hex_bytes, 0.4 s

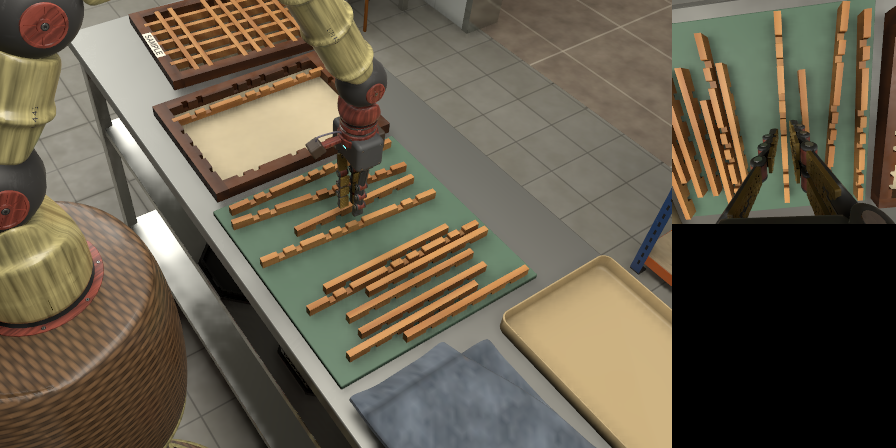R 63 966 932, 1 100 1, -49 0 87, 18. Base. Camera 1056, 2 74 67, 100 -3 0

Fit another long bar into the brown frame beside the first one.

7F77F283B800800800DC6800800800
